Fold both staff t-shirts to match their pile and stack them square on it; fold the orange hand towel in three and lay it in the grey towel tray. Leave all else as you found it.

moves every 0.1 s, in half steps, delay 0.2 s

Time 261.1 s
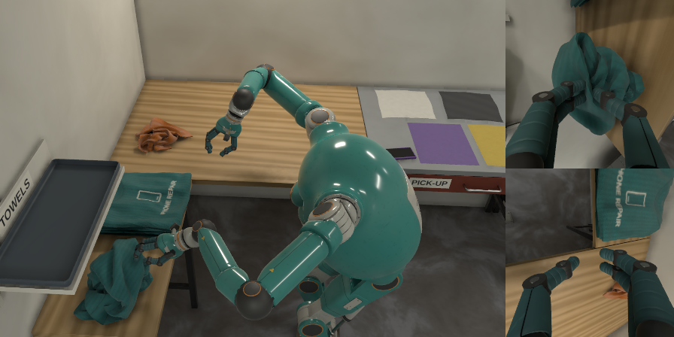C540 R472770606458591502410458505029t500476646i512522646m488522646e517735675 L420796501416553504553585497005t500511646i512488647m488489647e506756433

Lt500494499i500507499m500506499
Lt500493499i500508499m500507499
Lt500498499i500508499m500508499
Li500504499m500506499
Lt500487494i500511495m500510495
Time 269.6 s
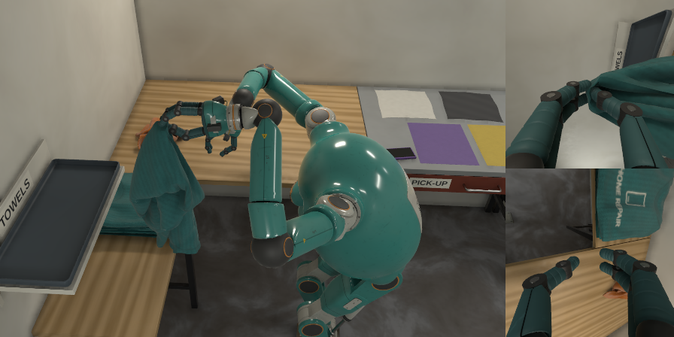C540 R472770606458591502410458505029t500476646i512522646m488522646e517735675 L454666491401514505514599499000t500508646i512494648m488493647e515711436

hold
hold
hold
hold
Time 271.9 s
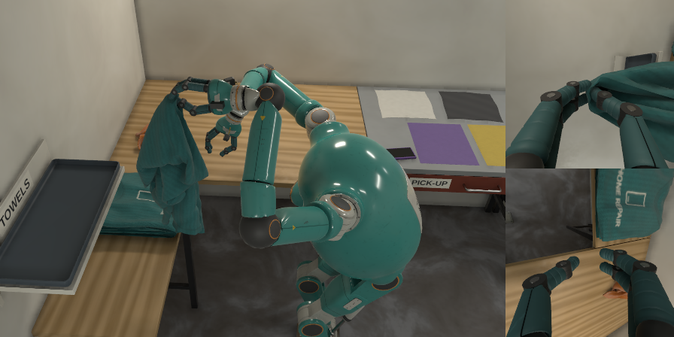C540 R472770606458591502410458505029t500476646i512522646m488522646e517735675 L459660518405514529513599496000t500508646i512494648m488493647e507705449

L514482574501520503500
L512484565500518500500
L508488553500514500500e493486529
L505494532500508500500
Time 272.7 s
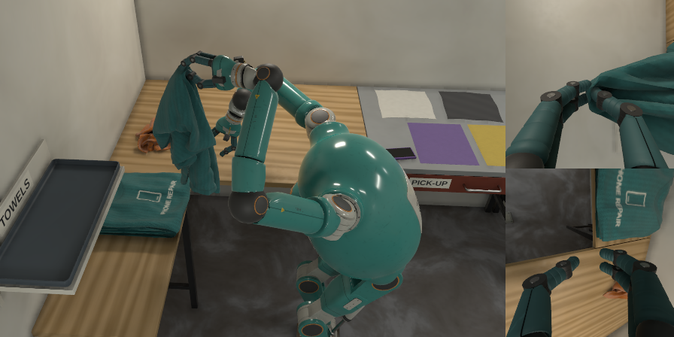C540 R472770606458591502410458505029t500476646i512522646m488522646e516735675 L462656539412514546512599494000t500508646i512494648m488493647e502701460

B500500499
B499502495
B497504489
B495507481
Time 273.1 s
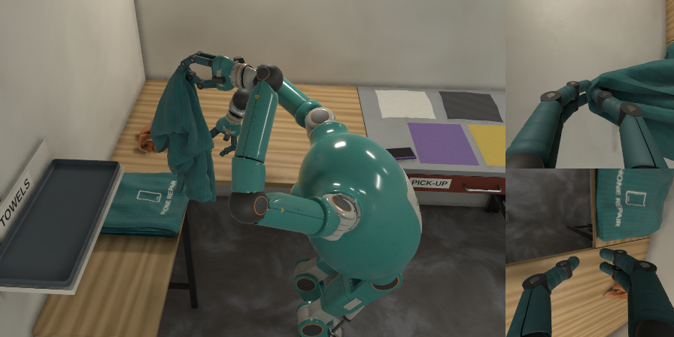C540 R473770606458591502410458505029t500476646i512522646m488522646e517735675 L462656539413514547512599494000t500508646i512494648m488493647e502701460

B494510474
B493512468
B491514461
B490517455
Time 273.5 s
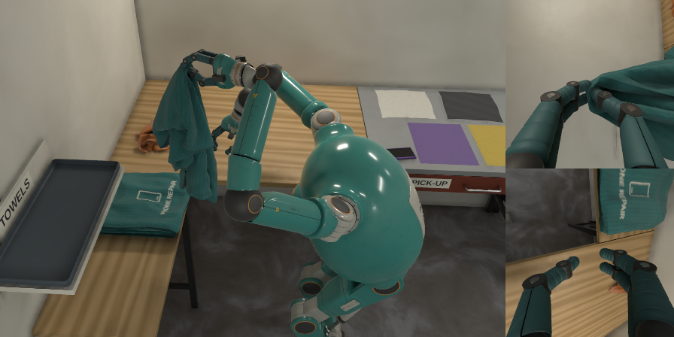C540 R480770611458591506410458513029t500476646i512522646m488522646e529735675 L464656545417514554511599493000t500508646i512494648m488493647e497701463

B488520449
B487521444
B486523439
B486525434
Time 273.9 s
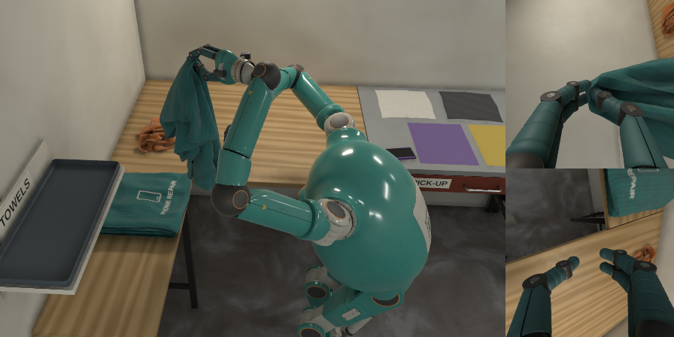C540 R493770616459591511413457525029t500476646i512522646m488522646e552735674 L468656553425514565510599491000t500508646i512494648m488493647e489701468

R500500500501500498500 B485527430
B484528426
B483530423
B483531420
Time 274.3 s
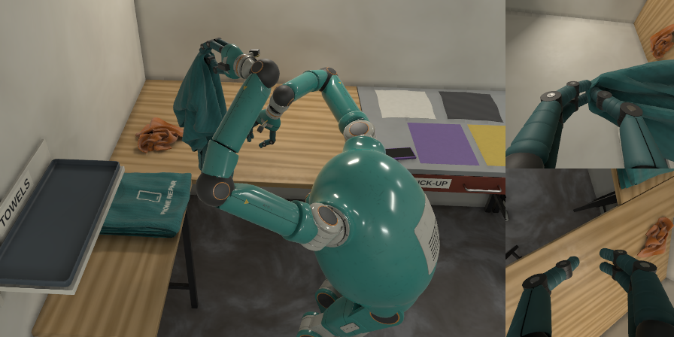C540 R514770622463591520420458542029t500476646i512522646m488522646e583735666 L476656565440514579508599489000t500508646i512494648m488493647e479701477

B482532418
B482532416
B482532415
B482533415
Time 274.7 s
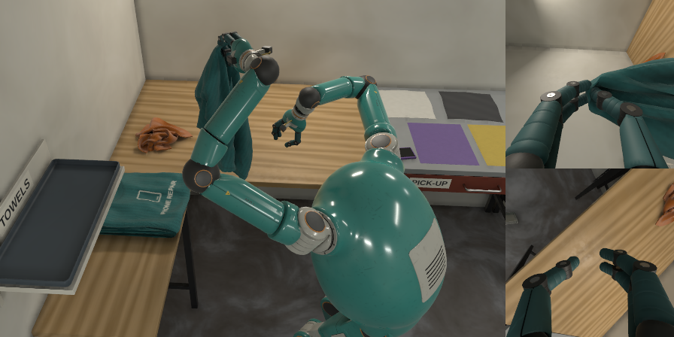C540 R539770622469591528433458561029t500476646i512522646m488522646e617735648 L489656576461514591505599487000t500508646i512494648m488493647e470701491

B482533415
B482532415
B482532416
B482531419
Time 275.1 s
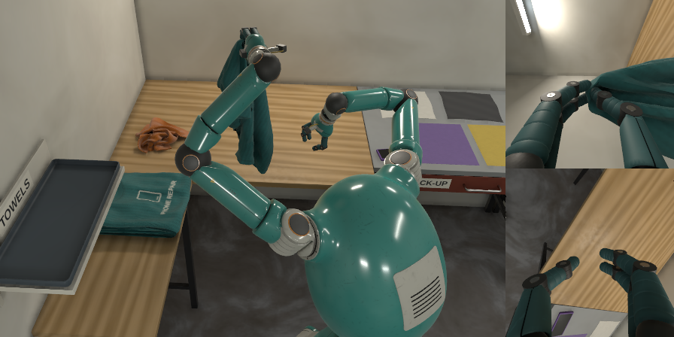C540 R565770616477591535450458576029t500476646i512522646m488522646e647735621 L505656585486514598502599487000t500508646i512494648m488493647e465701507

B483531421
B483529424
B484528427
B485526431
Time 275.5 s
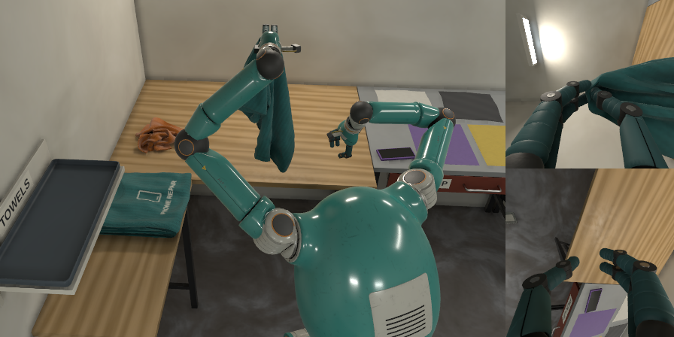C540 R589770603487591540472458586029t500476646i512522646m488522646e667735590 L523656589512514598498599487000t500508646i512494648m488493647e464701522

B486524436
B487523440
B488521445
B489518451
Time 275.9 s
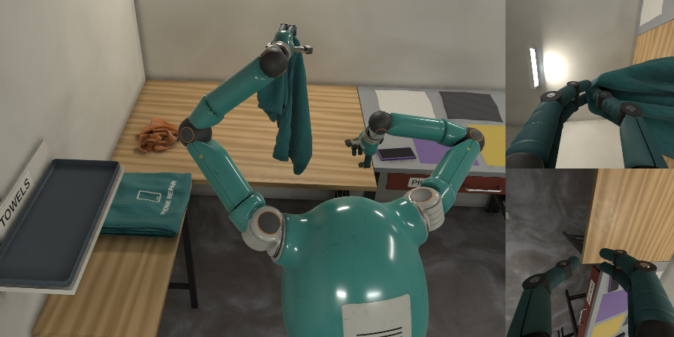C540 R604770590495591542489458590029t500476646i512522646m488522646e679735562 L536656589530514594496599487000t500508646i512494648m488493647e465701535

B490516457
B491514463
B493511470
B494509477
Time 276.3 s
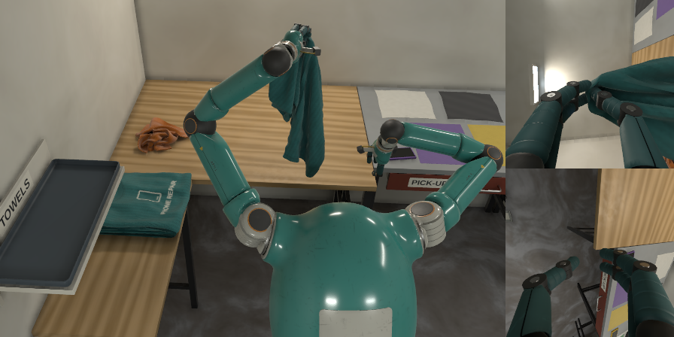C540 R612770580500591542500458591029t500476646i512522646m488522646e683735542 L545656587542514590494599488000t500508646i512494648m488493647e468701543

B496506483
B498504490
hold
hold
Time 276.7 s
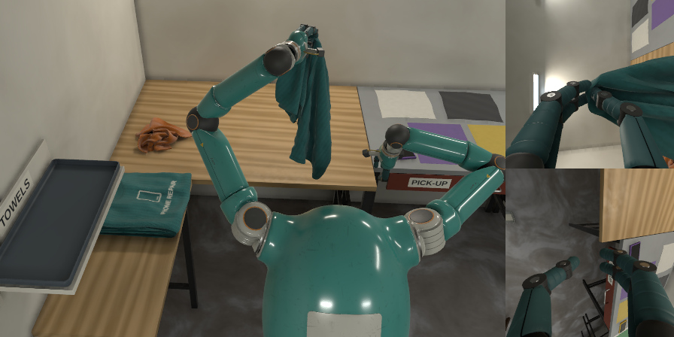C540 R615770577502591542504458591029t500476646i512522646m488522646e684735533 L547656586546514588494599488000t500508646i512494648m488493647e469701546

hold
hold
hold
hold
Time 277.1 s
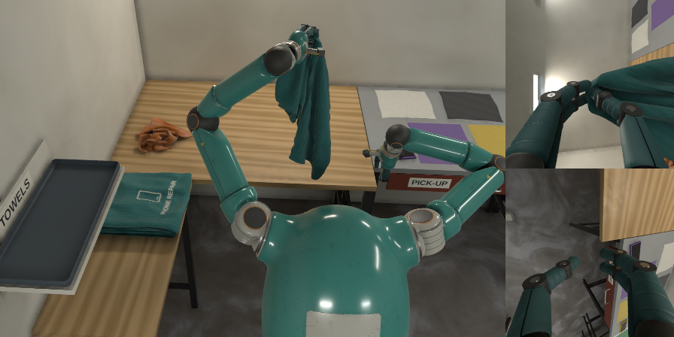C540 R615770577502591542504458591029t500476646i512522646m488522646e684735534 L547656587546514588494599488000t500508646i512494648m488493647e469701546

hold
hold
hold
hold
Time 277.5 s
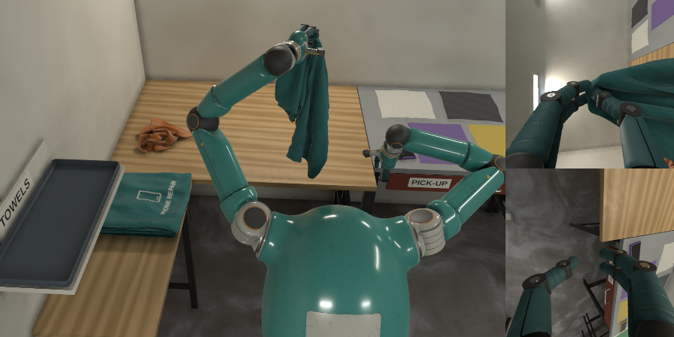C540 R614770577502591542504458591029t500476646i512522646m488522646e684735533 L547656587546514588494599488000t500508646i512494648m488493647e469701546

hold
hold
R500502500500498507500t500494499i500507500m500507500
R498502499499498516500t500485499i500515500m500515500
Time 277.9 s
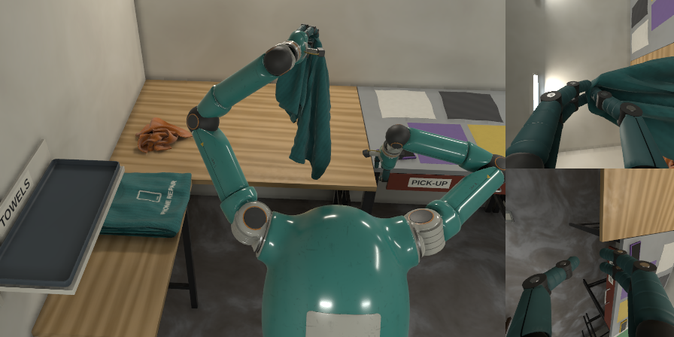C540 R614770577502591542504458591029t500476646i512522646m488522646e684735533 L547656587546514588494599488000t500508646i512494648m488493647e469701546

R498502499498498521500t500478500i500523500m500523500
R499502502500496522500t500475500i500525500m500525500
R499504502502496523500
R497506501501496524500
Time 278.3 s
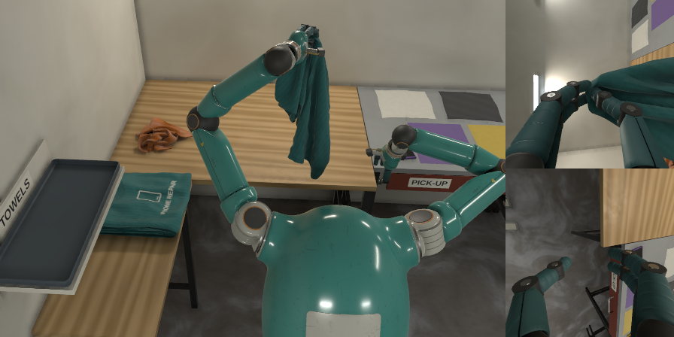C540 R614771577489590541508459591070t500456646i512542647m488542647e688736527 L547656587546514588494599488000t500508646i512494648m488493647e469701546

R497506501500496526500
R497506501500496526500
R497504501500494529500i500501500m500501500
R497506501499494531500
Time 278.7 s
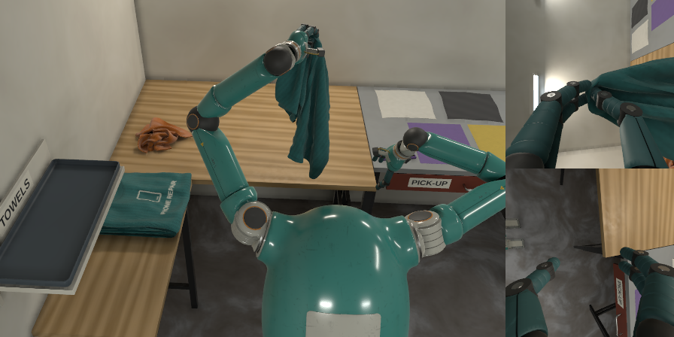C540 R613772577469586541513461591089t500446645i512552647m488552647e694736517 L547656587546514588494599488000t500508646i512494648m488493647e469701546

R497506501499496531500
R497506501499496531500
R497506501501494532500
R497506501500494533500
